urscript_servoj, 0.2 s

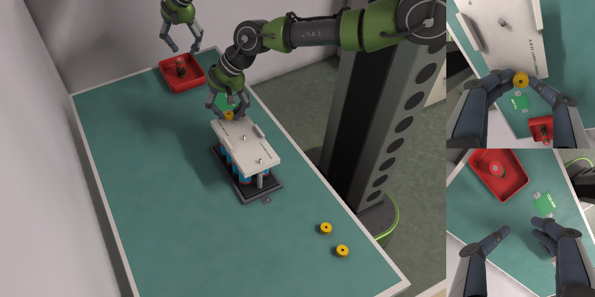R joints 7 -22 104 -22 -47 -145, 368 -287 900, 0 0 -100, -85 53 0, 34, tips 0 -26 145, 12 25 147, -12 25 147. L joints -51 -5 78 -28 -41 -135, 345 -52 833, -1 0 -100, 93 -37 -1, 22, tips 0 20 146, 12 -19 147, -12 -18 146. Torso joints 829. Base. Camera 635 619 1557, -24 -60 -76, -90 43 -6
servoj([0.1212, -0.3822, 1.8137, -0.3865, -0.8201, -2.5259]) # right
rq_move(187) # right
set_thumb([0.000, -0.026, 0.145]) # right
set_index([0.012, 0.025, 0.147]) # right
set_middle([-0.012, 0.025, 0.147]) # right
servoj([-0.8869, -0.0937, 1.3652, -0.4876, -0.7086, -2.3560]) # left
rq_move(210) # left
set_thumb([0.000, 0.020, 0.146]) # left
set_index([0.012, -0.019, 0.147]) # left
set_middle([-0.012, -0.018, 0.146]) # left
set_torso([0.829])
set_base([0.000, 0.000, 0.0000])

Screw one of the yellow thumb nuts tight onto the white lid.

set_thumb([0.000, -0.026, 0.146]) # right
servoj([-0.9700, -0.0103, 1.2763, -0.7347, -1.0967, -1.6649]) # left
rq_move(203) # left
set_thumb([0.000, 0.021, 0.145]) # left
set_index([0.012, -0.021, 0.147]) # left
set_middle([-0.012, -0.020, 0.146]) # left
set_base([0.000, 0.000, -0.0002])
